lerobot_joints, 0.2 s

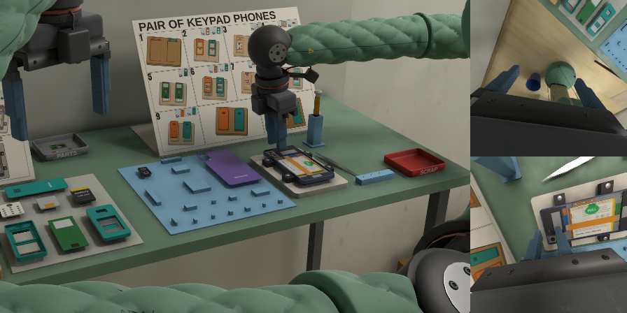R joints 104 57 -98 117 -83 98 -8, 667 -291 45, -5 -13 -99, -92 39 0, 26. L joints 119 65 -83 120 -61 112 -118, 550 328 302, 0 0 -100, 0 -100 0, 110. Torso joints 490. Camera -111 798 604, 58 -71 -41, -77 -64 3
{"right_j1.pos": 104.4, "right_j2.pos": 57.1, "right_j3.pos": -98.2, "right_j4.pos": 117.4, "right_j5.pos": -82.9, "right_j6.pos": 97.5, "right_j7.pos": -7.5, "right_grip.pos": 24, "left_j1.pos": 119.5, "left_j2.pos": 64.7, "left_j3.pos": -82.5, "left_j4.pos": 120.1, "left_j5.pos": -60.6, "left_j6.pos": 111.8, "left_j7.pos": -117.9, "left_grip.pos": 100, "t1.pos": 489.8}

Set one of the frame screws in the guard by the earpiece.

{"right_j1.pos": 104.5, "right_j2.pos": 57.1, "right_j3.pos": -98.1, "right_j4.pos": 117.4, "right_j5.pos": -82.7, "right_j6.pos": 97.6, "right_j7.pos": -7.5, "right_grip.pos": 24, "left_j1.pos": 119.5, "left_j2.pos": 64.7, "left_j3.pos": -82.5, "left_j4.pos": 120.1, "left_j5.pos": -60.6, "left_j6.pos": 111.8, "left_j7.pos": -117.9, "left_grip.pos": 100, "t1.pos": 489.9}
